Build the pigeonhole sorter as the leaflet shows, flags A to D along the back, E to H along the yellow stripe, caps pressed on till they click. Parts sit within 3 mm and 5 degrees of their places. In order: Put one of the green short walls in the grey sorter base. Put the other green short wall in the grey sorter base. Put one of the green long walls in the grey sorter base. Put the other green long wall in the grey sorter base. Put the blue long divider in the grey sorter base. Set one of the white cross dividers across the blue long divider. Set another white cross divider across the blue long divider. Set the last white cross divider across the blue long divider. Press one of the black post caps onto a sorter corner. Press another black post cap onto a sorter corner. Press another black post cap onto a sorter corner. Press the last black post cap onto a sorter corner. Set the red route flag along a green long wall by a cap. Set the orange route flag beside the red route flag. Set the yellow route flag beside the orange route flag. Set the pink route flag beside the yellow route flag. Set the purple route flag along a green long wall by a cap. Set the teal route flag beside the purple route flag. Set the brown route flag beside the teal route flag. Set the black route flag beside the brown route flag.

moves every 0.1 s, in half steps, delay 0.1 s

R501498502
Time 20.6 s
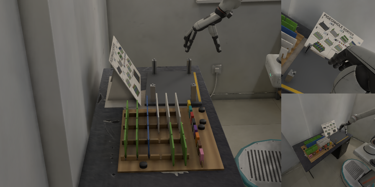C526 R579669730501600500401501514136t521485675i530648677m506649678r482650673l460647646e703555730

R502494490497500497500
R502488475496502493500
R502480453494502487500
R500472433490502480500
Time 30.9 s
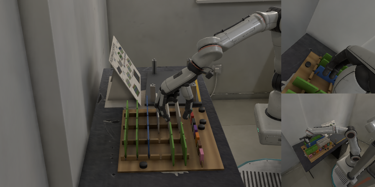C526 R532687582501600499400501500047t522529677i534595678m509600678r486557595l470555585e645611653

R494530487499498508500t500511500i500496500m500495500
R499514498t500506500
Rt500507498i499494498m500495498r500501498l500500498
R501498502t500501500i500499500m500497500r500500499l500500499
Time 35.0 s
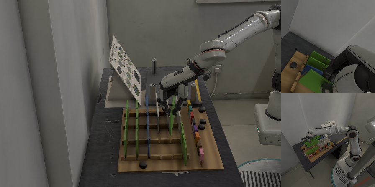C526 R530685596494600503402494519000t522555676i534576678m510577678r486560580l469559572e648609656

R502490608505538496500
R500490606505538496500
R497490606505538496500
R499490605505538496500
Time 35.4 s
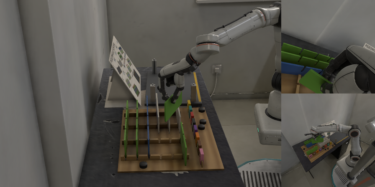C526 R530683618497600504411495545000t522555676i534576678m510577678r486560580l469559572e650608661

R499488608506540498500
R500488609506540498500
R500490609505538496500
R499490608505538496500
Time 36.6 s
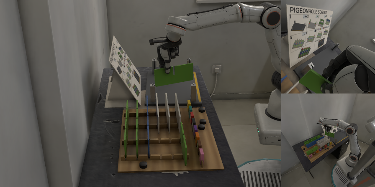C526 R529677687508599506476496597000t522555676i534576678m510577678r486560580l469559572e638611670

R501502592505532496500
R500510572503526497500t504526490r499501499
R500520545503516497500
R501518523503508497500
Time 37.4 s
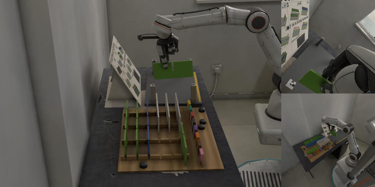C526 R528680709513599506504493600000t522555676i534576678m510577678r485561579l469559572e627616675

hold
hold
R503498500
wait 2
R498510491
R494522487499500498500
R495528488
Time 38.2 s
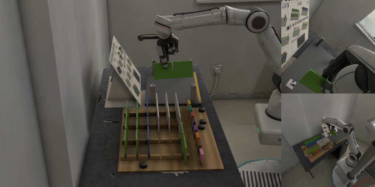C526 R528682708513599506504493600000t522555676i534576678m510577678r485561579l469559572e626617674

R500522497
R504512499
hold
hold
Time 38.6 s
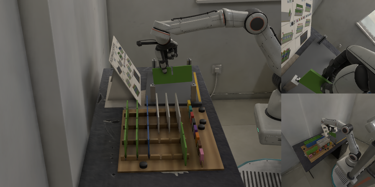C526 R528686707514599506504494600000t522555676i534576678m510577678r485561579l469559572e626617674

R501498502
R501500502
R501506502499500498500
R503514503
R503516503
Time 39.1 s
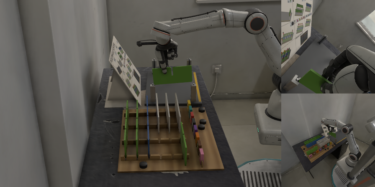C526 R527687707514599505504494600000t522555676i534576678m510577678r485561579l469559572e625617674

R501514502
R501508502
hold
R503498500
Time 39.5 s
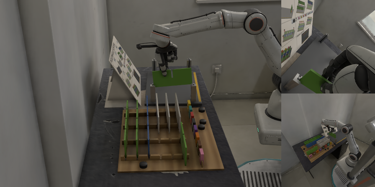C526 R527690707514599505504494600000t522555676i534576678m510577678r485561579l469559572e625618674

hold
hold
R504500502501500504500
R507502499499500508500
R510502499499500508500
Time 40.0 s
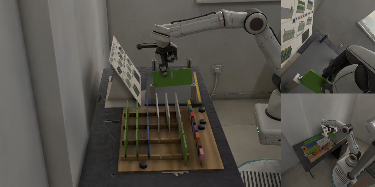C526 R527690707513599506504494600000t522555676i534576678m510577678r485561579l469559572e626617674

R508500501501500510500
R508502501501500510500
R506500500499500508500
R503500500
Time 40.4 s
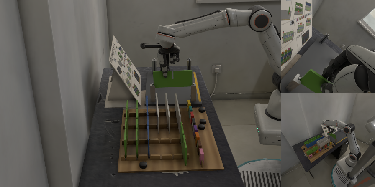C526 R529691707506600506504494600000t522555676i534577678m510577678r485561579l469559572e631614674

hold
hold
R501510502
R501522502500500503500t505526490
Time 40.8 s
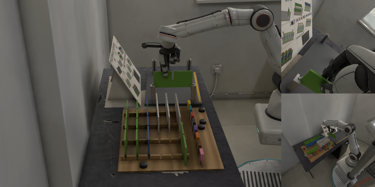C526 R529692707505600505504494600000t522555676i534577678m510577678r485561579l469559572e632614674

R501530502
R503532500
R501528502498500501500
R500522500
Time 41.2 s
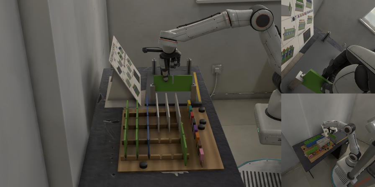C526 R529698707504600505504495600000t522555676i534577678m510577678r485561579l469559572e631614674

R501508502
hold
R500500500
hold
R500502500
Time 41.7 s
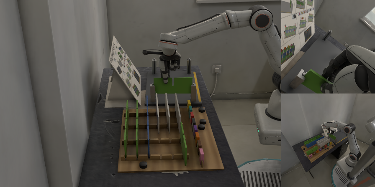C526 R529700707503600505504495600000t522555676i534576678m510577678r485561579l469559572e631614675

R501514502
R501530502
R500538500
R500536500
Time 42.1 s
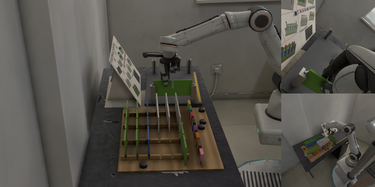C526 R529705707504600505504495600000t522555676i534577678m510577678r485561579l469559572e630614675

R503528500
R503522500
R503512500
hold
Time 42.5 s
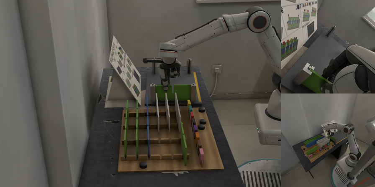C526 R529711707504600505504495600000t522555676i534576678m510577678r485561579l469559572e628615674

hold
R501498502t504520493i497491496m498489495
R501496502t501507498i499497499m499496498
Rt500499500i500501500m500501500l500500501
R503494500t500499500i501501500m501501500l500500501
R503478500t500499500i500502500m501502500l501500500
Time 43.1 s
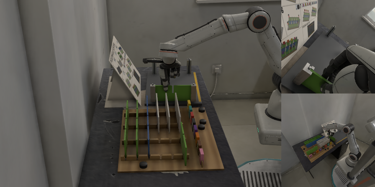C526 R529711707504600505504495600003t522553677i534578678m510578678r485561579l469559572e628615674

R502462496500498500500t500498500i500502500m500502500l501500500
R504452475498490501500t500495500i500506500m500507500r500499502l501499501
R508454445498480501500t500493500i500507500m499507500l500500504
R511466419498472504500t500495500i499504499m499505499r500497508l500499505
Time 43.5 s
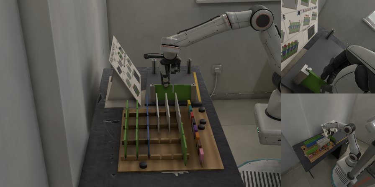C526 R529702702502600504496496600017t522548677i535585678m510587679r485560581l469559574e634612673

R512482404498466504500t500498500i499502500m499501499r500498505l502496506
R512492399497462503500m500500499l501497507
R514494397497462503500m500499500r501498505l501499505
R515494399497464503500i500499500l500501504
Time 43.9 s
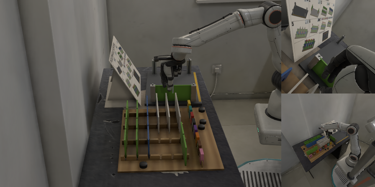C526 R531700683499600504473496596020t522546677i534587678m509587678r486558587l469555581e642609670

R513494400495464504500r500499504l501500502
R513494400494464502500r500501502
R513494400494462502500r500501502
R512494399494462502500r500501502l500500501
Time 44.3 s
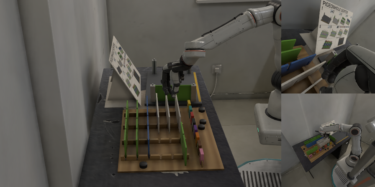C526 R534699661497600502449496586019t522546677i534587678m509587678r486556592l470556584e650607668

R513494400495462504500
R512494402495462504500
R512494402496462501500
R511494400496464501500
